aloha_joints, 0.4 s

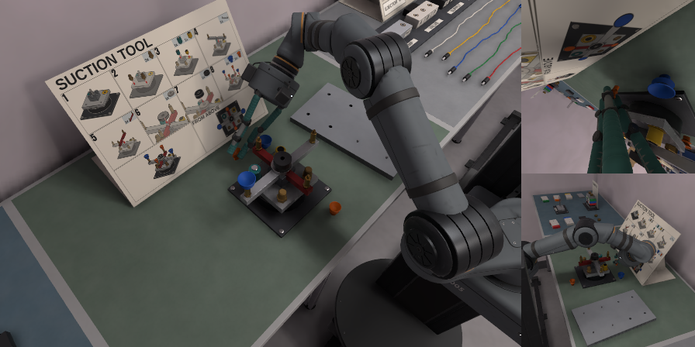R joints 37 74 57 59 9 109 -70, 234 -536 53, 76 4 -65, -65 -3 -76, 18. Torso joints 675. Camera 550 -136 675, -41 -41 -82, -71 70 0
[0.647, 1.294, 1.002, 1.028, 0.156, 1.896, -1.218, 0.14, 0.675]

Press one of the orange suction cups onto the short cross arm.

[0.706, 1.236, 0.830, 1.025, 0.080, 2.058, -1.173, 0.00, 0.675]
